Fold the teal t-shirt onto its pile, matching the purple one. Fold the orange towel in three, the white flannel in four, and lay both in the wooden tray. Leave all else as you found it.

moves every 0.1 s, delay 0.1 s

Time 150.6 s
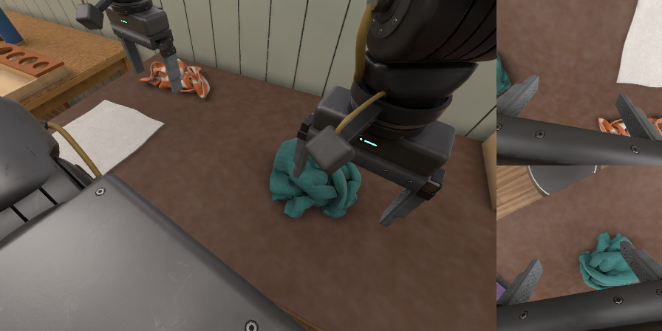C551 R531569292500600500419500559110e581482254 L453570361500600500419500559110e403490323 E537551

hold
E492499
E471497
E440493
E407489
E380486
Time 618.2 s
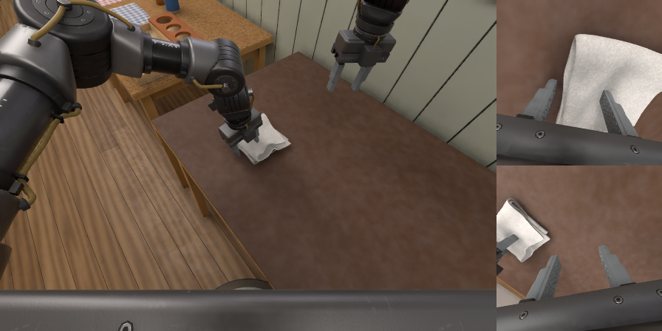C556 R559597371493600499599507514055e595514320 L499642361515598512577481561062e438546332 E500556

L503501501502500498500
L503501502502500497482
L502501502501500497500
L501501502502500498494
L502501501502500497500
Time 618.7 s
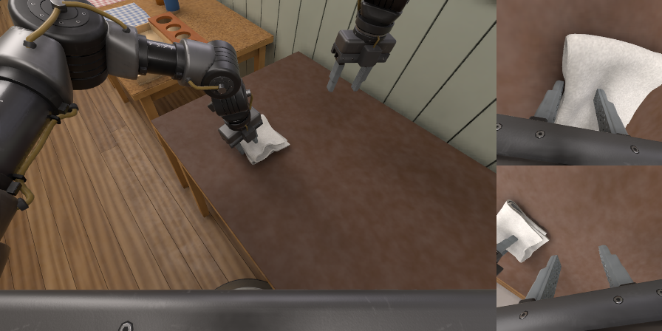C556 R559597371493600499599507514055e595514320 L500642361519597515576476561038e436547332 E500556

L502501501502500497494
L502501502503500496500
L502501502503500496494
L502501501504500496500
L502501501504500495495
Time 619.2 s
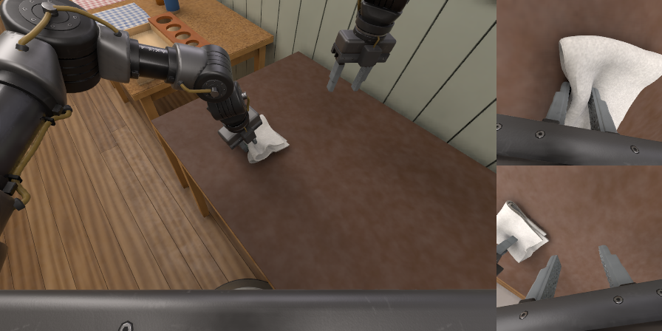C556 R559597371493600499599507514055e596514320 L501642362525594521574467559026e431549332 E500556

L502500502505500493500
L502500502505500493493
L501501501504500494500
hold
L500501500501500499500
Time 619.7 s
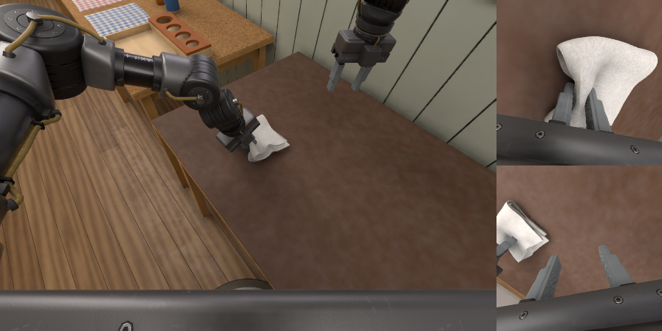C556 R559597371493600499599507514055e596514320 L502642363534590527570456556017e425551331 E500556

hold
L501501500500500500496
L501501500500500500492
hold
L500501500500500500493
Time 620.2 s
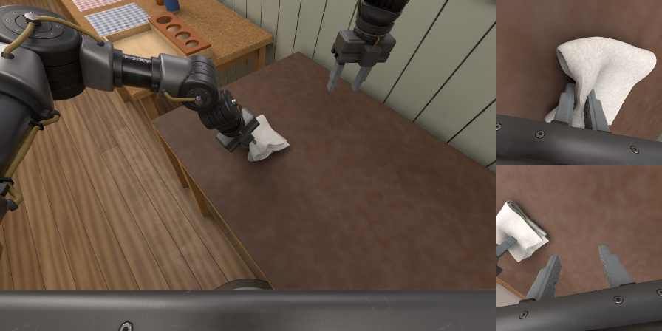C556 R559597371493600499599507514055e596514320 L502642363534590528570456556014e424552331 E500556

hold
L500502500500500500494
L500502500500500500494
L500502500500500500494
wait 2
L502493501
L503484502
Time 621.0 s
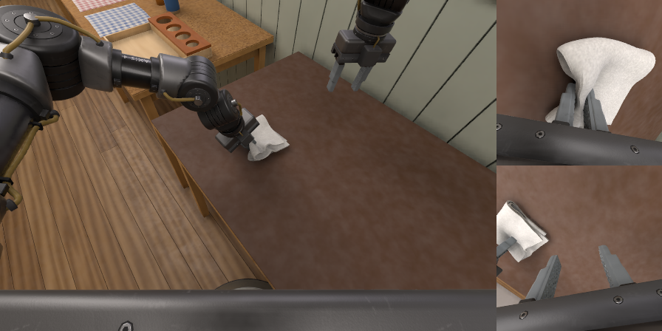C556 R559597371493600499599507514055e595514320 L502642363535590528570455556012e424551331 E500556

L504473503e503477499
L504465504
L504460503499501501500
L503460502
L503460503499502501500
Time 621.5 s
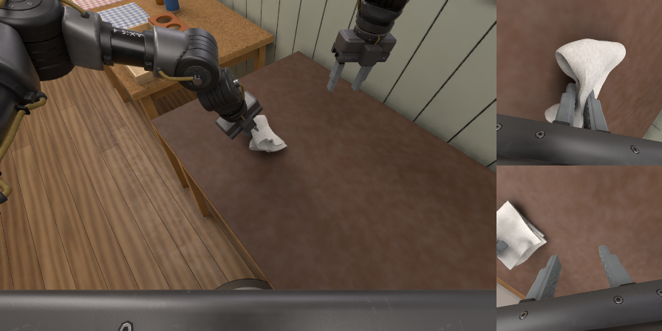C556 R559596371493600499599507514055e595513320 L504626364534590527571457556012e425538330 E500556

L502461503499502501500
L502461503499502502500
L502460502499502502500e506470493
L502461502499502502500
L501462502499502502500
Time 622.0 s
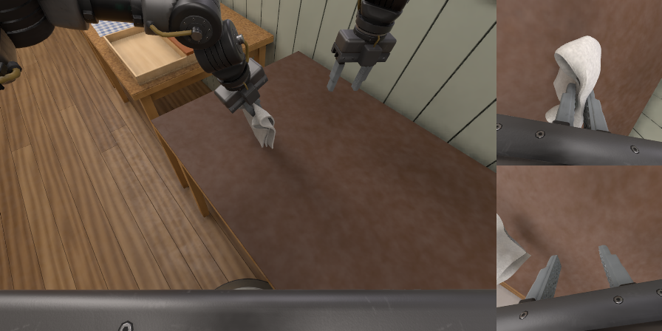C556 R559597371493600499599507514055e595513319 L505606366532591524574459554012e427524327 E500556

L500465501498502502500
L500469501499502501500
L500476501499502501500
L500484501
L500492500
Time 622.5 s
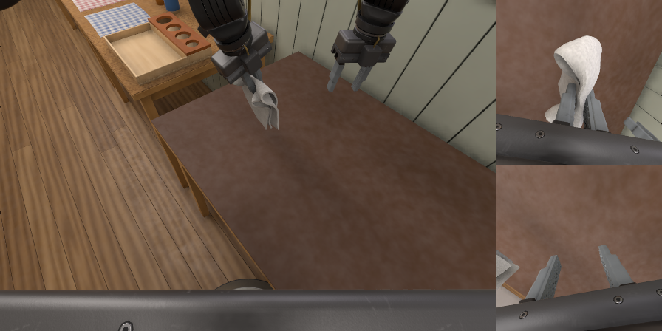C556 R559597371493600499599507514055e595514320 L505590366531593521576462553012e429516324 E500556

L500497500
hold
hold
hold
hold
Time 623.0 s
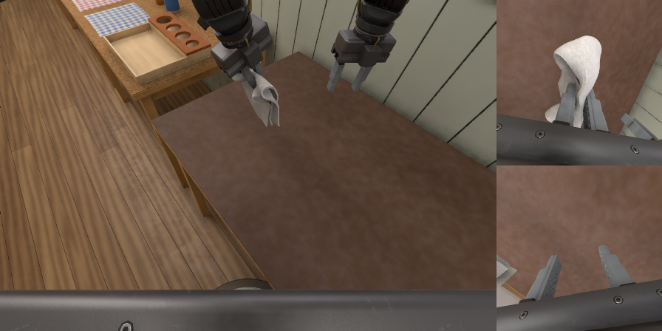C556 R559597371493600499599507514055e596514319 L505589367531593521576462553012e429515324 E500556

hold
hold
hold
B498500505
B493500515
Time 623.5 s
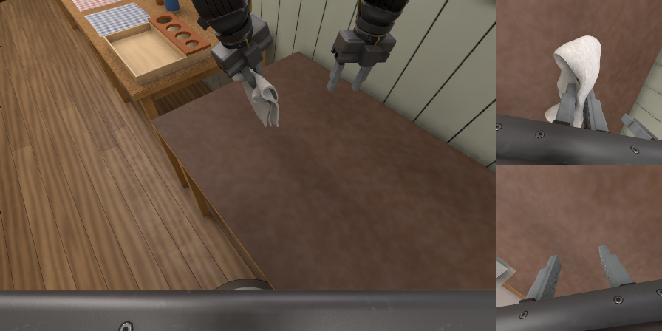C556 R559597371493600499599507514055e595514320 L505589367531593521576462553012e429515323 E500556

B486500528
R497498498 L497498498 B480499541
L496498497 B475499553
B471498561
R499499500 B467498567
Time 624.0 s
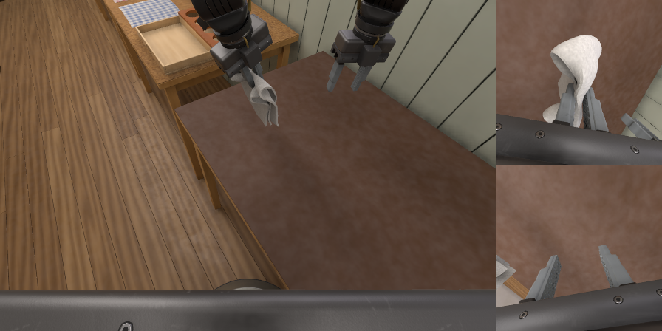C556 R558597371493600499599507514055e593514320 L505589367531593521576462552012e426515320 E500556

B465498571
R500500499 L501499499500499500500 B463497574
B463497576
B464498572
L500500500 B466498568
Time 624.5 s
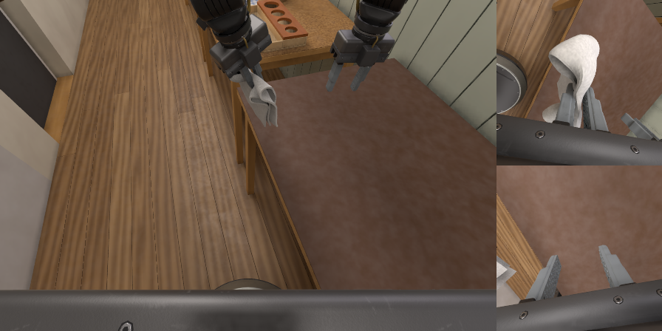C556 R558597371493600499599507514055e593514320 L505589367531593521576462553012e426515320 E500556

B470498562
B473498554
B478499543
R502500500 L501500500 B483499532
L502500500 B490499520
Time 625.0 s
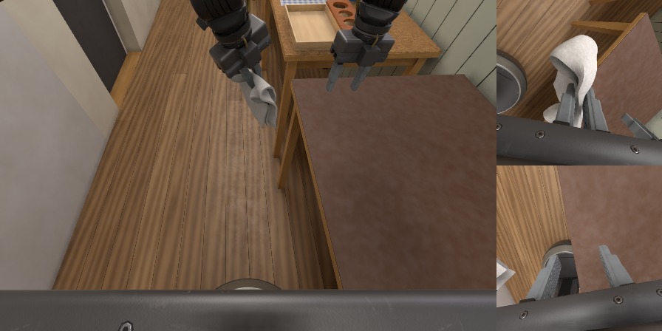C556 R558597372493600499599507514055e595514320 L505589367531592522576462553012e428515322 E500556

L503501501 B496500508
R503502501 L503501502 B496500501
B489500500
B480500500
B472500499
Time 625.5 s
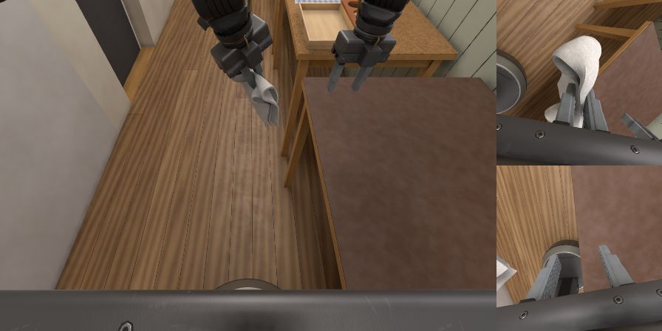C556 R559598371493600498599507514055e595514317 L505590366531593521576463553012e429515321 E500556

B463500499
B456500500
B451500500
B445500500
B441500500
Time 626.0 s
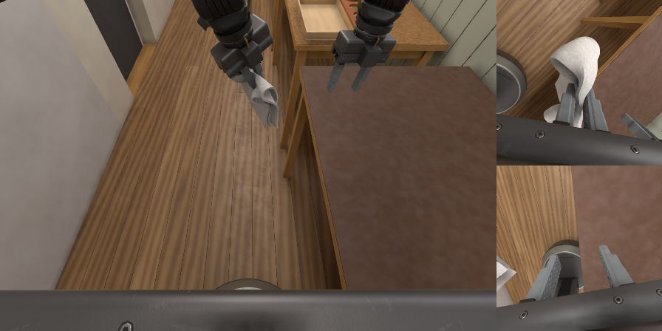C556 R559597371493600499599507514055e595514316 L505589366531593521576462553012e429515320 E500556

B436500500
B434500500
B431500500
B430500500
B431500500
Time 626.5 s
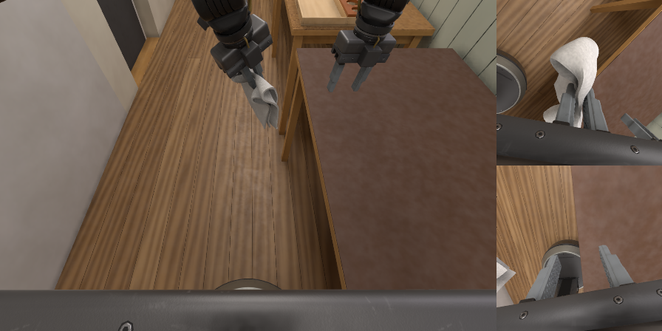C556 R559597371493600499599507514055e596514315 L505589367531593521576462553012e429515319 E500556

B432500500
B434500500
B438500500
B441500500
R500500501 B446500500
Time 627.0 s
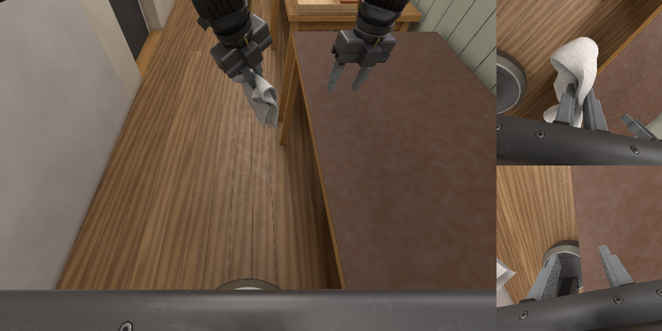C556 R559597371493600499599507514055e596514317 L505589367531593522576462553012e429515321 E500556

B452500500
B459500501
B467500501
B474500500
B482500500
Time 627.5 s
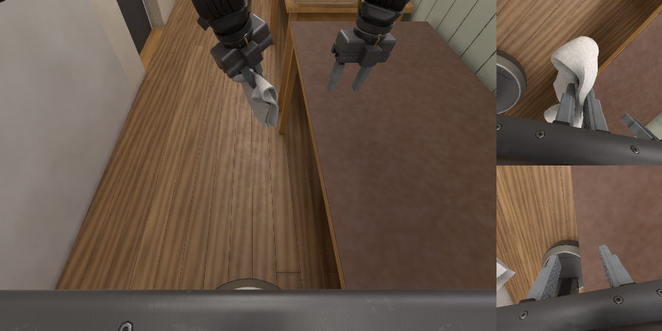C556 R559597372493600499599507514055e596514319 L505589367531593522576462553012e429515323 E500556

B491500500
B498500499
B501500495
B503500489
B504500482
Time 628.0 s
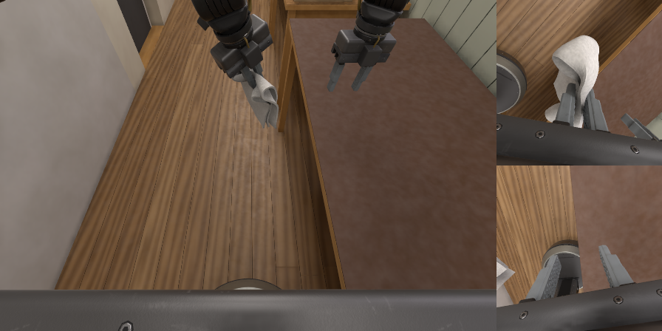C556 R559597371493600499599507514055e596514319 L505589366531593521576462553012e430515324 E500556

B505500476
B506499471
R501500500 L501500500 B507499465
B508499460
B509499455
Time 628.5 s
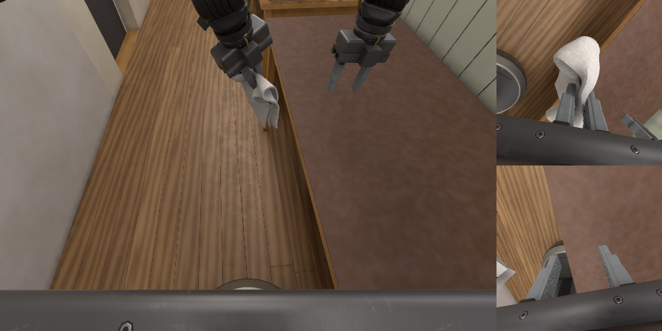C556 R559597371493600499599507514055e598514318 L505589367531593521576462553012e431515325 E500556

R501500499 B510499451
L501500499500501500500 B511499445
B511499441
R501500500 L501500500 B512499436
L501499500501501501500 B513499434
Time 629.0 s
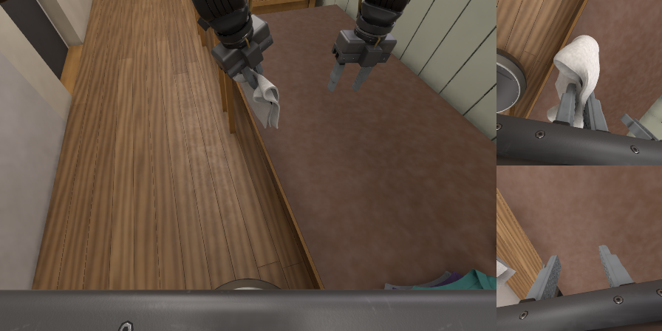C556 R559597371493600499599507514055e599514318 L505589366531593521576462553012e432516326 E500556

B514499430
B515499426
L501500499 B515499425
B515498422
L501499499500501500500 B516498420
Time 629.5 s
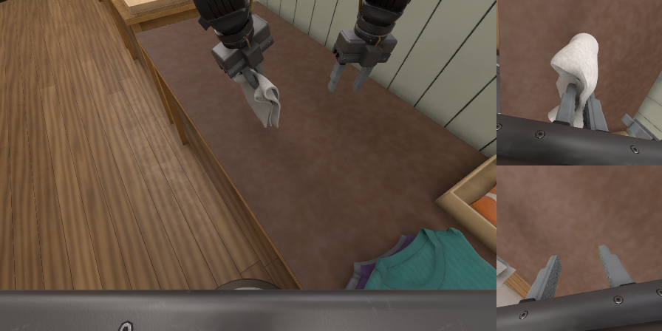C556 R559597371493600499599507514055e596514319 L506589367531593522576462552012e430515323 E500556

R501499498 B516498419
R501500499 B516498418
B516498418
B517498417
B516498418
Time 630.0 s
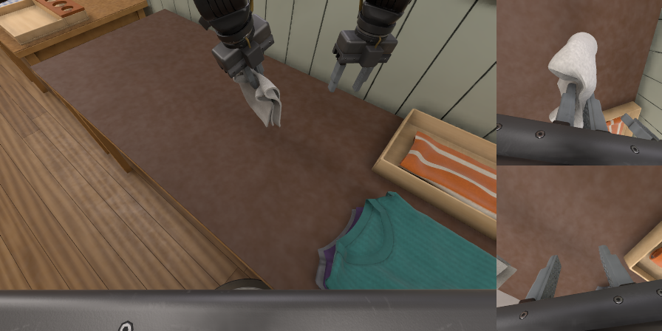C556 R559597371493600499599507514055e599514317 L506589366531593521577463552011e433515327 E500556

B516498417
B516498419
B516498420
B515498423
B514498426
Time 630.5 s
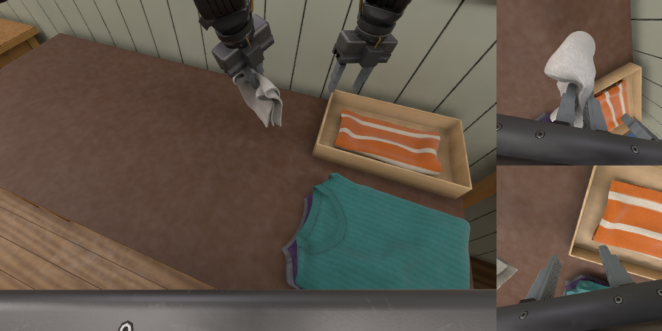C556 R559597371493600499599507514055e599514317 L506589366531593521577463552011e433515326 E500556

B514498427
B513498431
B512498434
B512498438
R499499500 B511498442
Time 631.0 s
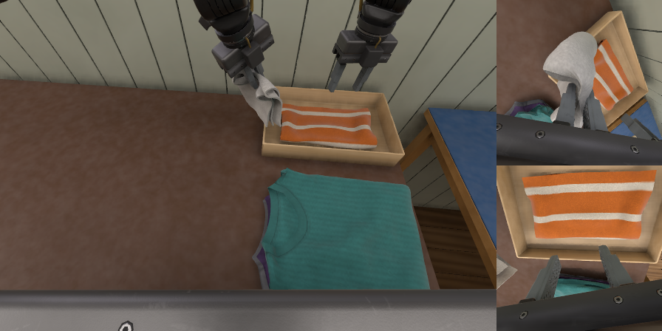C556 R559597371493600499599507514055e598514317 L506589366531593521577463552011e432515326 E500556

L499500500 B510498447
B509498452
R499499499 B508498456
L499499499 B507498463
B506498466
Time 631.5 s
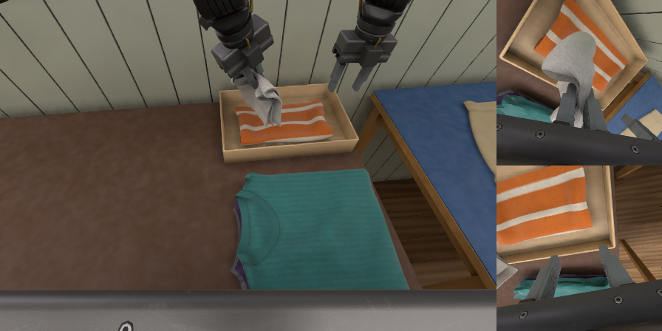C556 R559597371493600499599507514055e597514318 L505589367531593521577463552011e431515325 E500556

R499500500 B505498473
B504498478
B502498484
R498499500 L498500500500500500500 B501498489
hold
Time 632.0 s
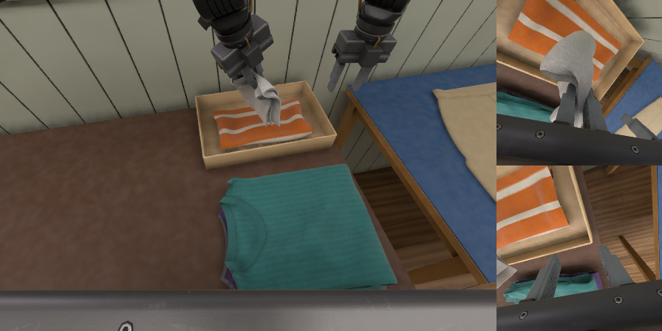C556 R559597371493600499599507514055e596514319 L505589366531593521577463552011e429515324 E500556

hold
hold
B500500500
hold
L502500501500501500500
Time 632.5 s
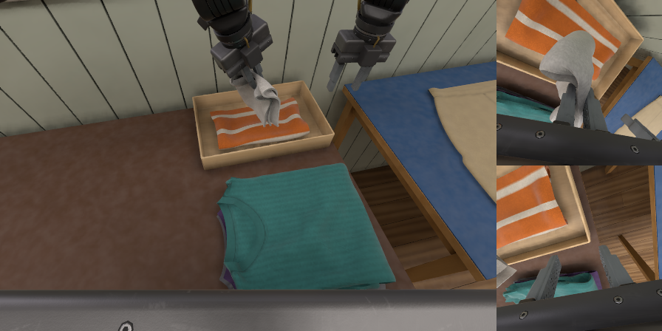C556 R559597371493600499599507514055e595514320 L505589367531593521576463553011e429515324 E500556

L505500505500503500500
L509501510500505500500
L513502515501508500500
L516504517501509500500
L516506517500509500500
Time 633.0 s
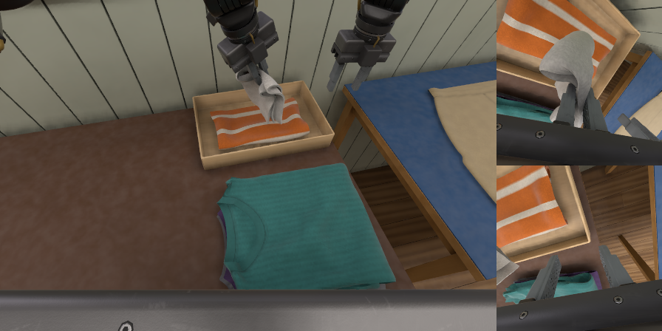C556 R559597371493600499599507514055e595514320 L510590372533593518581462545011e436517325 E500556

L516507516500509500500
L515508515501509500500
L514509514501509500500
L513510514501508500500
L513511514501507500500
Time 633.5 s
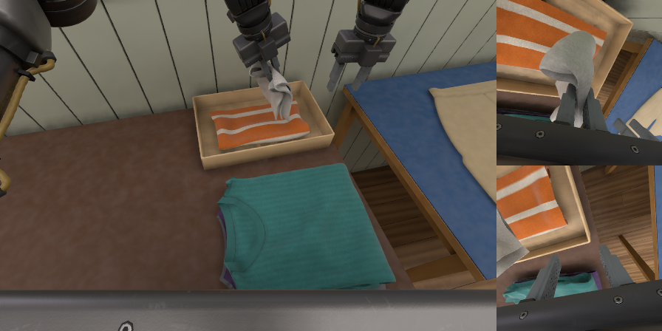C556 R559597371493600499599507514055e595514320 L517594379535593513586463534011e446521326 E500556

L514514514501507499500
L513518512501507499500
L511520510501506499500
L508520508501505499500
L503520504501504499500
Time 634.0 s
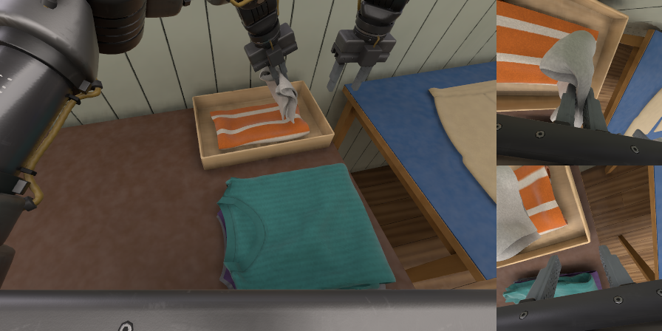C556 R559597371493600499599507514055e595514319 L523604386538592510589461524011e460532326 E500556

L497520501501503499500
L491521499501501498500
L488521497500501497500
L486519496500501497500
L486518496501501497500
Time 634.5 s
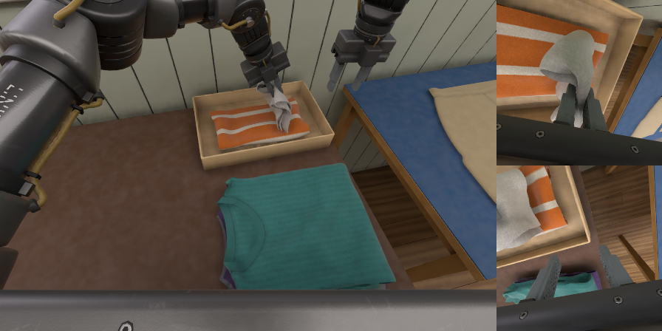C556 R559597371493600499599507514055e596514319 L519614386541591510588458521011e452538329 E500556

L485517496
L485516495501500497500
L484515495
L483516495500500497500
L484516496
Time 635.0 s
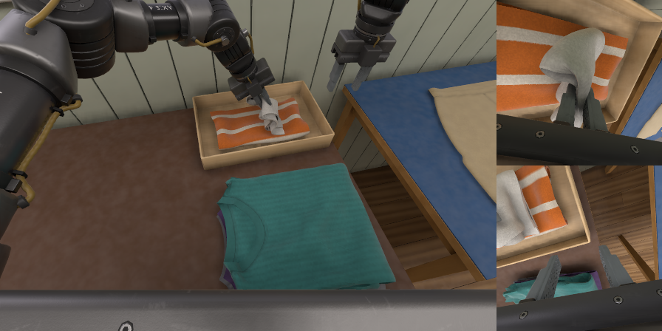C556 R559597371493600499599507514055e595514320 L511623383544589511586454521011e439543331 E500556

L484517496501501498500
L484518496
L485517496
L488515497
L489514498
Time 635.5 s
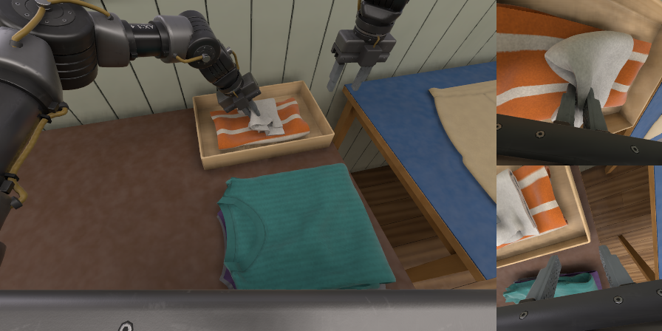C556 R559597371493600499599507514055e596514320 L504632382546588511586453520011e430548331 E500556

L492510498e495503499
L495506499500500500500
L498503499
hold
hold
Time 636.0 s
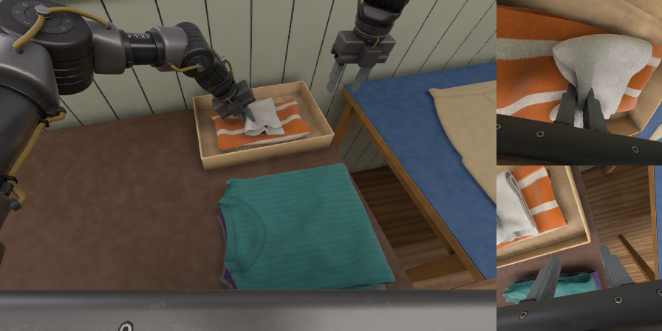C556 R559597371493600499599507514055e595514320 L502635381546588511586453521011e429549331 E500556

L498499500500500500510
L496498499499500501518
L495497499499500502500
L495497499500500502520
L496497499500500502500
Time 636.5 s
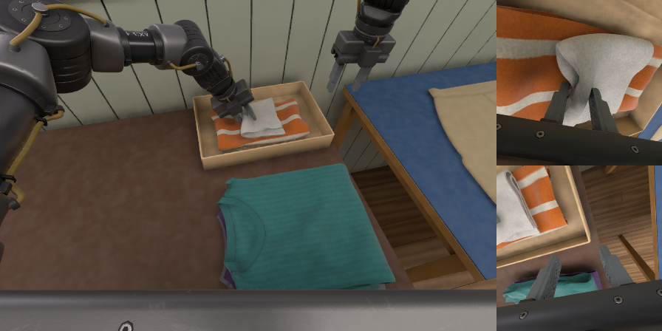C556 R559597371493600499599507514055e595514320 L500634381544589511587455521043e428548331 E500556

L496497499500500502510
L496497499499500502500
L495498498499500502504
L495498498500500502500
L495497499500500503504
